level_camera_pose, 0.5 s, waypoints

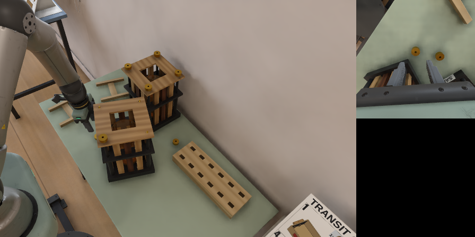R -289 882 659, 15 99 -1, 3 1 100, 46. Base. Camera 985, 5 78 62, 100 -6 0
R428720415515599499503501600046 B500500500

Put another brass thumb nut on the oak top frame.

R430742415516599500503500600046
